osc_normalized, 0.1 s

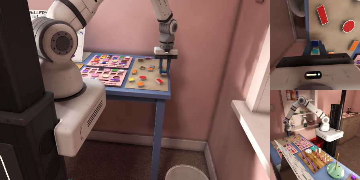R 533 -305 811, -1 0 -100, -19 98 0, 25. Base. Camera -483 -346 1229, 87 16 -47, 20 -98 2

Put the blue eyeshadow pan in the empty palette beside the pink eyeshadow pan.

[-0.013, 0.075, 0.043, 0.001, 0.001, -0.007, 0.65, 0.000, 0.000, 0.000]
